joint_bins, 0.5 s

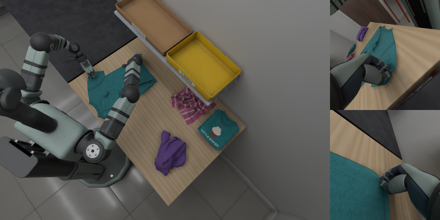R joints 102 1 48 52 24 -13 -54, 677 4 832, 5 0 -100, 82 58 4, 0, tips 14 42 99, 18 50 104, 3 48 103, -10 49 102. L joints 123 5 -25 96 -65 -38 -92, 427 203 831, -1 -3 -100, 32 95 -4, 0, tips 14 -39 100, 17 -50 104, 3 -47 102, -10 -49 102. Torso joints 651. Base. Camera 119 -484 1963, 30 12 -95, 52 -85 6

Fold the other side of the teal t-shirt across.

131 132 129 138 128 133 129 0 128 131 127 128 124 127 128 124 127 128 125 128 128 126 129 130 129 130 128 0 128 126 127 128 131 127 128 131 128 128 131 128 128 128 128 128
